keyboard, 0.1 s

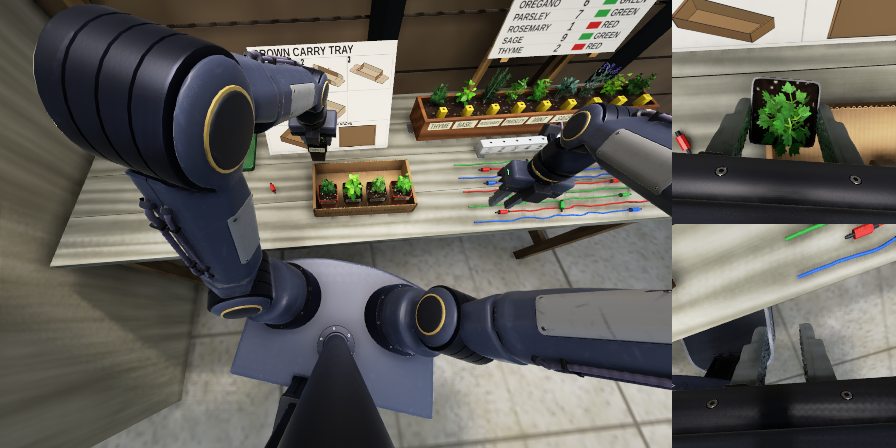R 401 479 261, 0 100 0, 98 0 -19, 26. L -53 492 467, 2 94 34, 100 0 -6, 54. Base. Camera 642, 0 92 39, 100 0 0

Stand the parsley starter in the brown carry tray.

L> d23 s4 x10
